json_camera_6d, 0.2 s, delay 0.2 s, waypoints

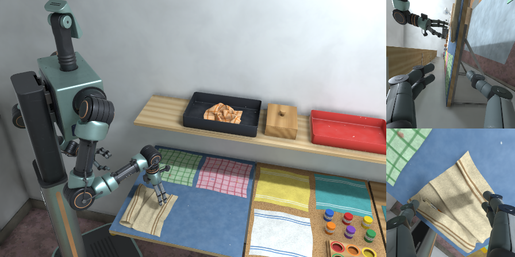R -175 288 1577, 0 75 66, 56 55 -62, 122, tips 0 -70 145, 12 69 147, -12 69 147. L -446 175 1786, 91 31 -27, -14 86 50, 61, tips 0 40 146, 12 -39 147, -12 -39 147. Base. Camera 1975, 2 -82 -56
{"right": {"position": [-0.175, 0.288, 1.577], "rotation": [0.830, -0.370, 0.417, 0.557, 0.549, -0.623], "gripper": 0.122, "thumb": [0.000, -0.070, 0.145], "index": [0.012, 0.069, 0.147], "middle": [-0.012, 0.069, 0.147]}, "left": {"position": [-0.446, 0.175, 1.786], "rotation": [-0.384, 0.417, -0.824, -0.141, 0.855, 0.499], "gripper": 0.061, "thumb": [0.000, 0.040, 0.146], "index": [0.012, -0.039, 0.147], "middle": [-0.012, -0.039, 0.147]}, "base": [0.000, 0.000, 0.000]}

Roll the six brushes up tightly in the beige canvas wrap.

{"right": {"position": [-0.172, 0.301, 1.560], "rotation": [0.947, -0.196, 0.255, 0.321, 0.579, -0.749], "gripper": 0.122, "thumb": [0.000, -0.070, 0.145], "index": [0.012, 0.069, 0.147], "middle": [-0.012, 0.069, 0.147]}, "left": {"position": [-0.446, 0.175, 1.787], "rotation": [-0.384, 0.417, -0.824, -0.141, 0.855, 0.498], "gripper": 0.062, "thumb": [0.000, 0.039, 0.146], "index": [0.012, -0.038, 0.147], "middle": [-0.012, -0.038, 0.147]}, "base": [0.000, 0.000, 0.001]}
